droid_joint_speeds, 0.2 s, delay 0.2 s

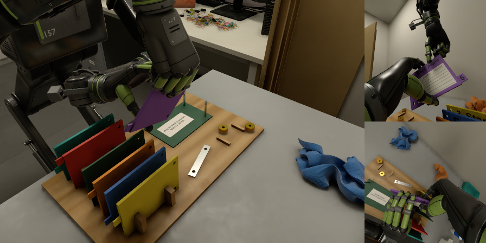R joints 102 12 -73 55 -100 103 -139, 571 -77 1052, -42 0 -91, 91 1 -42, 7, tips 15 32 124, 15 63 126, 6 44 67, -10 42 60, -22 40 54. L joints 57 -4 -81 89 -53 -106 103, 549 -64 998, 95 8 -30, -23 -48 -85, 96, tips 18 12 123, 22 -104 123, 3 -103 124, -13 -112 119, -28 -110 99. Torso joints 339. Base. Camera 870 -370 1314, -51 58 -64, 75 66 -1

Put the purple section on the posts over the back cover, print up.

[0.24, -0.05, -0.28, -0.31, 0.27, -0.09, -0.20, 0.93, 0.000, 0.000, 0.000, 0.000, 0.000, 0.000, 0.000, 0.000, 0.006, 0.000, 0.000, 0.000, 0.001, -0.004, 0.008, 0.01, 0.00, 0.01, 0.01, 0.00, 0.00, -0.01, 0.10, 0.000, 0.000, 0.000, 0.000, 0.000, 0.000, 0.000, 0.000, 0.000, 0.000, 0.000, 0.000, 0.000, 0.000, 0.000, -0.005, 0.000, 0.000, 0.00]
